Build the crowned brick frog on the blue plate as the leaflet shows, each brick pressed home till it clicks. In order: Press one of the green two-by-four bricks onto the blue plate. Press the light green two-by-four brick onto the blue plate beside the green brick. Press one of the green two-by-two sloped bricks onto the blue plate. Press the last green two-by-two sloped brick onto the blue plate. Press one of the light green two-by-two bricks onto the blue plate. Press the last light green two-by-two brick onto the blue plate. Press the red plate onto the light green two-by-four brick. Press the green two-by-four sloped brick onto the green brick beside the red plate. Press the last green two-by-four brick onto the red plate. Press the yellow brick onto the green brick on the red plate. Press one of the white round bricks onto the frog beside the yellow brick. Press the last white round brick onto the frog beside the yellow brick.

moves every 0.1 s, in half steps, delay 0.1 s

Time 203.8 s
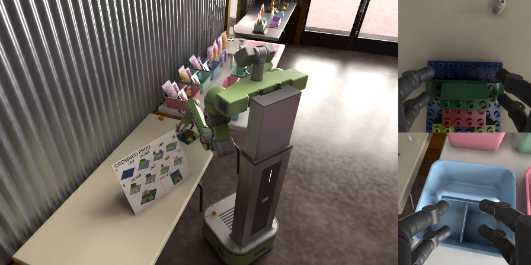C537 R573764738436576511517500599036t518474647i518526647m482526647r482474647e608752662 L473808662475595520563500578075t518546646i518455647m482447647r482553647e517767580

hold
Lr500497500
hold
Lm500501500
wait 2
L500482497t500496500i500505500m500505500r500494500
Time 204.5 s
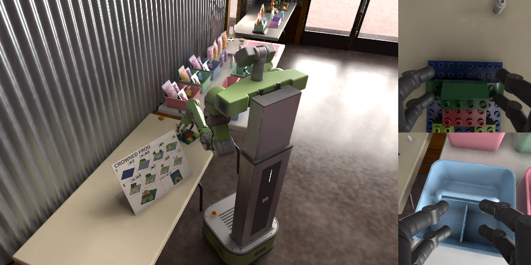C537 R573764738436576511517500599036t518474647i518526647m482526647r482474647e608752662 L473808662475595520563500578075t518546646i518455647m482452647r482548646e517767580

L500466497t500490500i500511500m500511500r500489500
L500470497t500488500i500512500m500512500r500488500
L501482498t500488500i500512500m500512500r500488500
L500490497t500488500i500512500m500512500r500488500
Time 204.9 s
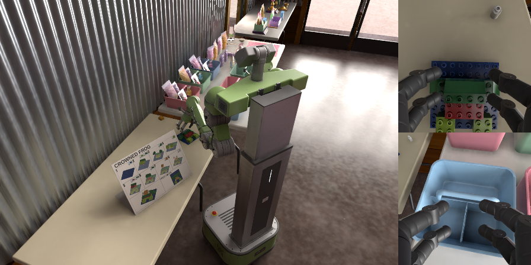C537 R573764738436576511517500599036t518474647i518526647m482526647r482474647e608752662 L473803662475595520563500578054t518535646i518465647m482463647r482537646e517765580

L500494497t500488500i500512500m500512500r500488500
Lt500488500i500513500m500512500r500488500
L500496500t500493500i500506500m500512500r500488500
L497496500t500495500i500506500m500505500r500495500
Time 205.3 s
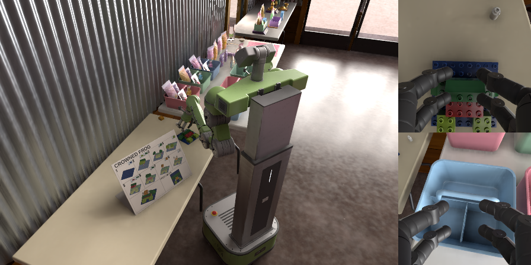C537 R573764738436576511517500599036t518474647i518526647m482526647r482474647e608752662 L473801662475595520563500578023t518519647i518480647m482478647r482521647e516764581

Lt500497500i500504500m500506500r500495500
L497500500t500495499i500508498m500507498r500493498
Lt500499500i500502500m500502500r500498500
L498500499m500501500
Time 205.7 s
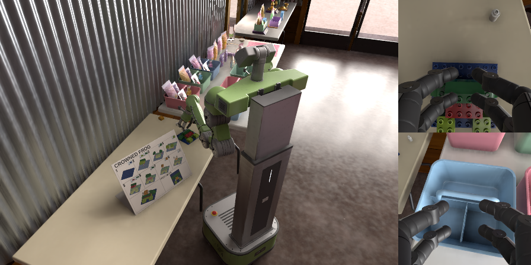C537 R573764738436576511517500599036t518474647i518526647m482526647r482474647e608752662 L472801663475595520563500578013t518515646i518486646m482485646r482515646e516764581

L498502499m500499501
hold
Li500499500
L500500497
L500502497
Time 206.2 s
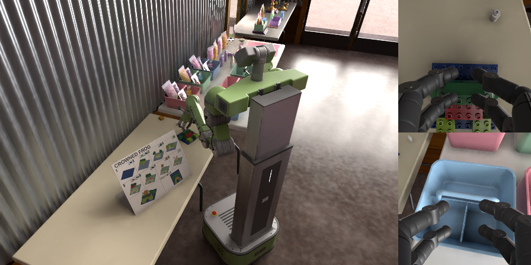C537 R573764738436576511517500599036t518474647i518526647m482526647r482474647e608752662 L472802663475595520563500578016t518516646i518484647m482484647r482516647e516764582

L500504497
L500506497
L500512497
L500520497
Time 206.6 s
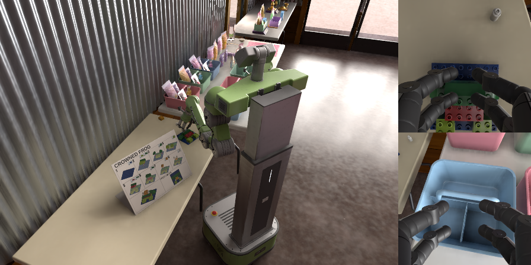C537 R573764738436576511517500599036t518474647i518526647m482526647r482474647e608752662 L472803663475595520563500578016t518516646i518484647m482484647r482516647e516765581

L501522498
L501530498
L500540497
L501550496r500500501
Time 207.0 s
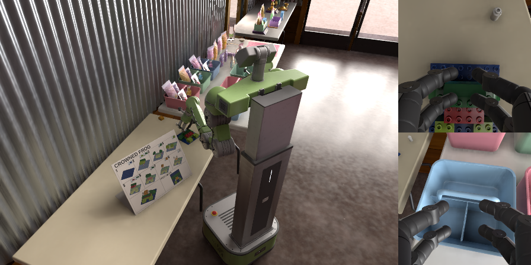C537 R573764737436576511517500599036t518474647i518526647m482526647r482474647e608752662 L472804663474594521563500578016t518516646i518484647m482483646r482516646e516766581

L502550494
L502548494r500501502
L502536494m500502503r500501503
L502522494
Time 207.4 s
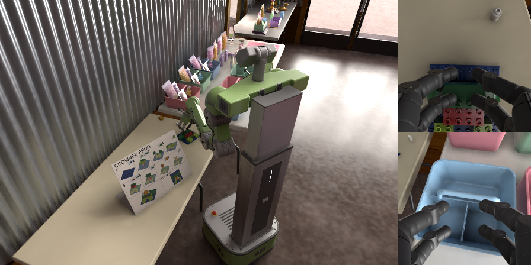C537 R574764737436576511517500599036t518474647i518526647m482526647r482474647e608752662 L472805663474594521563500578016t518516646i518484647m482483645r482515645e516766582

L502506494m500502503
L502494494m500502502
L502494494r500502502
L502494497r500501501
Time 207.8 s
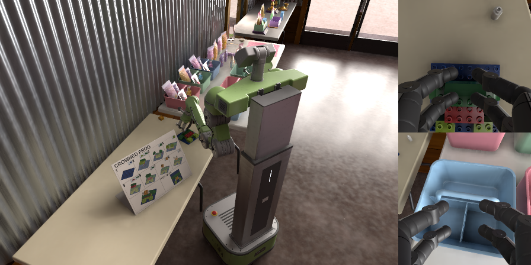C537 R573765738436576511517500599036t518474647i518526647m482526647r482474647e608752663 L472804663475595520563500578016t518516646i518484647m482485648r482517648e516765581

Lm500500499r500500499
Lm500499499r500499498
L501498498502500501500t500502500i500499500m500497499r500501499
L513486500503492502500t500507500i500493500m500492500r500507500
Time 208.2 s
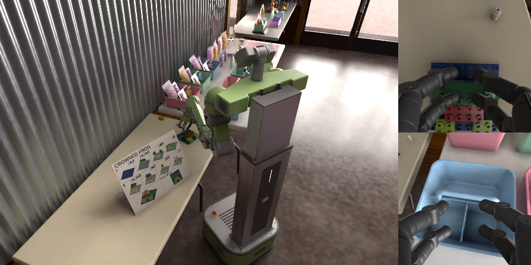C537 R573764738436576511517500598036t518474647i518526647m482526647r482474647e608752662 L472803663475595520563500578017t518516647i518484647m482484647r482516647e516765581

L532474501505484506500t500512500i500487500m500487500r500512500
L555474503506476509500t500516500i500483500m500484500r500516500
L572484506506470512500t500517500i500482500m500482500r500518500
L581492508508468513500t500517500i500482500m500482500r500518500
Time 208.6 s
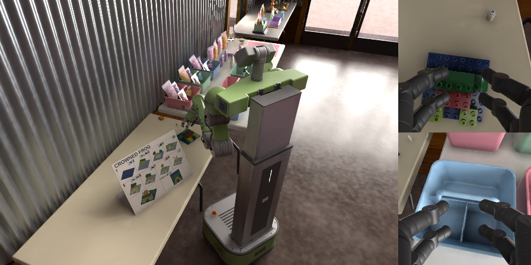C537 R573764738436576511517500599036t518474647i518526647m482526647r482474647e608752662 L483798664465592519549500587051t518534647i518467647m482467647r482533647e520765580

L581498508506468512500t500512500r500513500
L576502509506468512500
L573504509504470511500
L567504507504472511500
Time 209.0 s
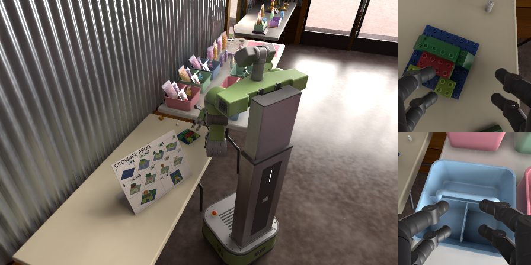C537 R573764738436576511517500599036t518474647i518526647m482526647r482474647e608752662 L497798666454587515530500595074t518545647i518455647m482456647r482545647e523765582

L562504506502474511500
L556506504501478508500m500499500
L551506505501480508500
L544504505501482508500
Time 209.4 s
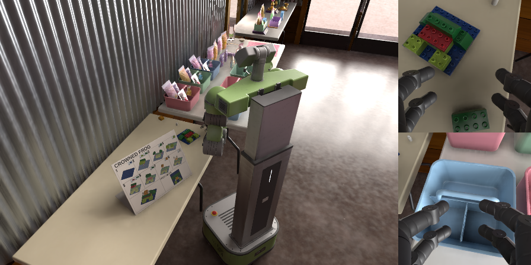C537 R573764738436576511517500598036t518474647i518526647m482526647r482474647e608752662 L510800667445583507512500599075t518546647i518455647m482455647r482545647e528764588

L538502503501486506500
L532502501500488503500
L526502502500490503500
L519500501500492503500
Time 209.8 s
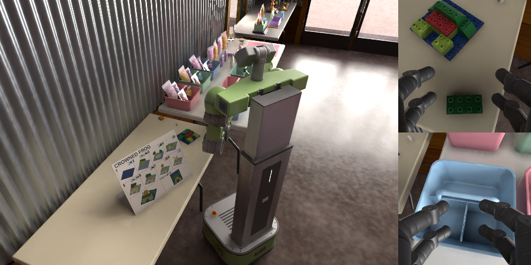C537 R573764738436576511517500598036t518474647i518526647m482526647r482474647e608752662 L518800668441581501501500600075t518546647i518455647m482455647r482545647e532761594

L514500501500494503500
L508500499
hold
hold
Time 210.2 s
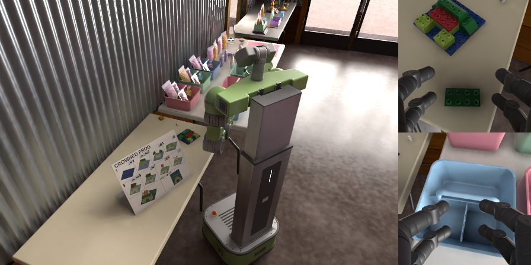C537 R573764738436576511517500599036t518474647i518526647m482526647r482474647e608752662 L521800669439579499498500600075t518546647i518455647m482455647r482545647e534760597

L498500496
L498502496
L498516496500498500500
L496532495
L496536495
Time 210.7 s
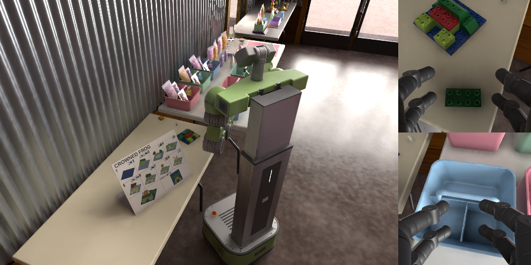C537 R573764738436576511517500599036t518474647i518526647m482526647r482474647e608752662 L520802668439579498497500600075t518546647i518455647m482455647r482545647e534761597

L498534496
L500528497
L500518497
L500508497
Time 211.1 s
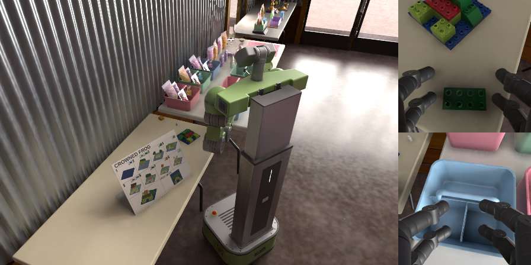C537 R573764738436576511517500599036t518474647i518526647m482526647r482474647e608752662 L520809668439579498497500600075t518546647i518455647m482455647r482545647e533765596

hold
hold
hold
Lm500515500r500485500
Lm500512501r500488501
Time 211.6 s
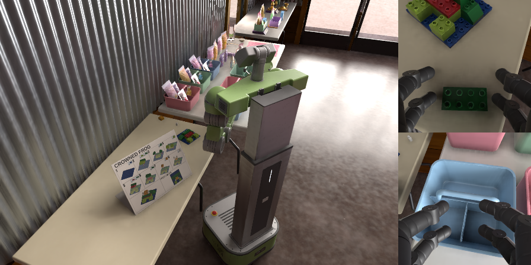C537 R573764738436576511517500599036t518474647i518526647m482526647r482474647e608752662 L520811668439579498497500600075t518546647i518455647m482455647r482545647e533766596

Lm500517498r500483498
Lm500517497r500483497
Lm500517497r500483497
Lm500516496r500484496
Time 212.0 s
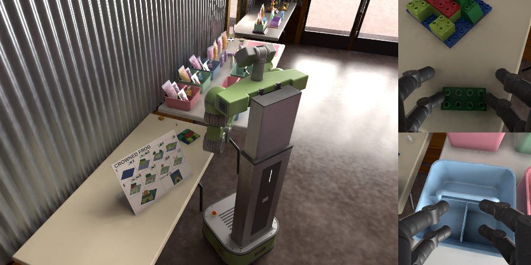C537 R573764738436576511517500599036t518474647i518526647m482526647r482474647e608752662 L520810668439579498497500600075t518546647i518455647m482467647r482532647e533766596

Lm500516496r500484496
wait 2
L486484492500510500500
L468466489500520500500
L449454482500530500500
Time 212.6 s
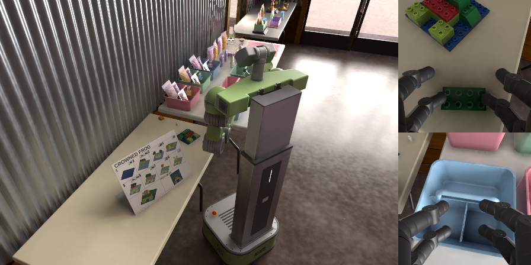C537 R573765738436576511517500599036t518474647i518526647m482526647r482474647e608752662 L517807667440580503504500600075t518546647i518455647m482468647r482531647e531766592

L437452478500534500500
L426456475500536500500
L425462474500536500500
L429470475500534500500
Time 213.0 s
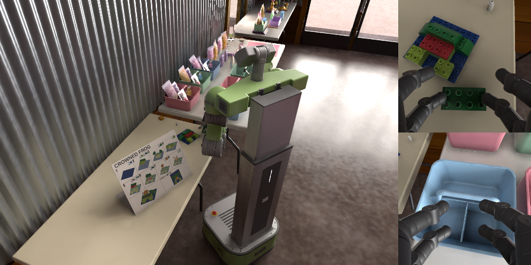C537 R573764738436576511517500599036t518474647i518526647m482526647r482474647e608752662 L502798663443580518530500595075t518546647i518455647m482468647r482531647e525767578

L434476478499532502500
L440482480499528502500
L444488481500524500500
L453498483502520501500
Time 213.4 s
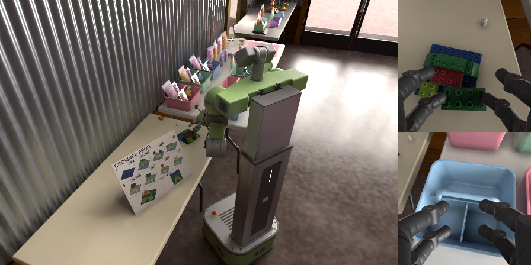C537 R573764738436576511517500599036t518474647i518526647m482526647r482474647e608752662 L491794660448580529548500588075t518546647i518455647m482468647r482531647e523768570

L459506485502518501500
L465508487500516500500
L471510489499514502500
L479508492500510503500
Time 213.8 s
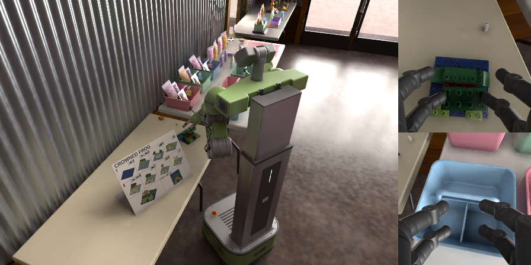C537 R573764738436576511517500599036t518474647i518526647m482526647r482474647e608752662 L482795657452580535560500580075t518546647i518455647m482468647r482531647e523769563

L486506495502506501500
L494502495
hold
hold
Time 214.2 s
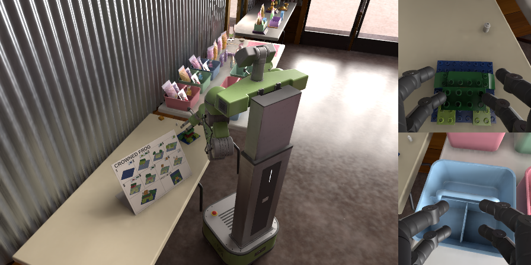C537 R573764738436576511517500599036t518474647i518526647m482526647r482474647e608752662 L480796657453580538563500578075t518546647i518455647m482468647r482531647e524770561

hold
L500512500
L499524502
L498520503
L497512500
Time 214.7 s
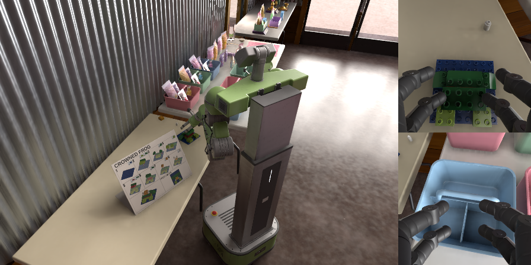C537 R573764738436576511517500599036t518474647i518526647m482526647r482474647e608752662 L480800657453580538563500578075t518546647i518455647m482468647r482531647e524771561

L498508499
L500506497
L500504497
hold
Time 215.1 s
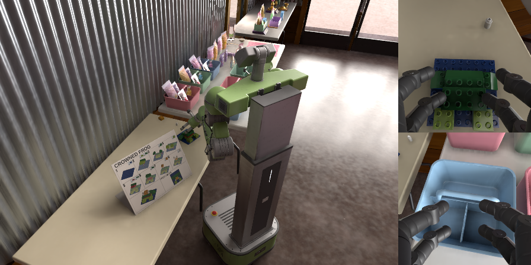C537 R573764738436576511517500599036t518474647i518526647m482526647r482474647e608752662 L479801657453580538563500578075t518546647i518455647m482468647r482531647e524772561

hold
L500506497
L500512497
L500520497
